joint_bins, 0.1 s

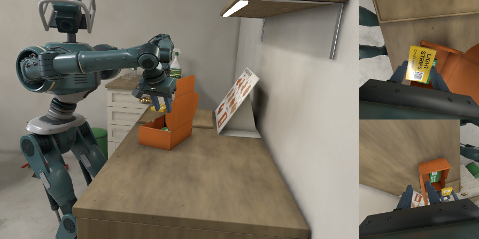R joints 102 34 -94 54 -54 87 -69, 597 -191 187, -1 52 -85, -100 -1 0, 34. L joints 112 18 -105 88 -69 83 -22, 468 43 129, -1 1 -100, 100 3 -1, 57. Torso joints 366. Base. Camera 1063 -1116 449, -38 88 -28, 91 41 5

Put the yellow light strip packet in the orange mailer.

128 128 128 128 128 128 128 79 120 114 127 105 126 128 121 123 128 128 128 128
